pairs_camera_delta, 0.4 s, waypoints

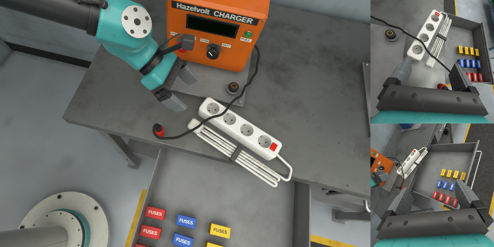R -113 256 253, 75 -9 66, 23 96 -14, 94. L -1 -77 520, 68 56 47, -32 81 -49, 83. Camera 1451, 4 -39 -92

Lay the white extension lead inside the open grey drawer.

R: position x=+0 y=+0 z=+0 rotation rx=+0.0 ry=+0.0 rz=-0.1 | L: position x=+135 y=+57 z=+46 rotation rx=+10.0 ry=-3.1 rz=+11.6 grip=-4
